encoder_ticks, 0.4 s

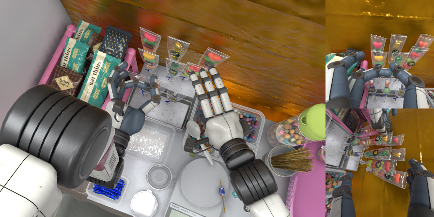R joints 57 14 129 81 -164 -20 16, 728 55 262, 68 61 -41, 37 19 91, 126, tips 0 -75 145, 23 74 147, 0 74 147, -23 74 147. L joints 112 -5 0 88 7 92 89, 722 210 259, 99 2 -15, 2 -100 -2, 0, tips 0 31 145, 23 -43 147, 0 16 121, -23 -43 147. Torso joints 28. Camera 518 83 964, 21 7 -98, 34 -94 1
2696,2208,3513,2971,187,1825,2232,126,0,-75,145,23,74,147,0,74,147,-23,74,147,3321,1989,2052,3047,2122,3099,3055,0,0,31,145,23,-43,147,0,16,121,-23,-43,147,28

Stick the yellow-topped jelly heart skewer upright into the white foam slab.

2729,2155,3502,2878,188,1856,2224,126,0,-75,145,23,74,147,0,74,147,-23,74,147,3273,1992,2049,2948,2117,3101,3055,0,0,31,145,23,-43,147,0,16,121,-23,-42,147,28
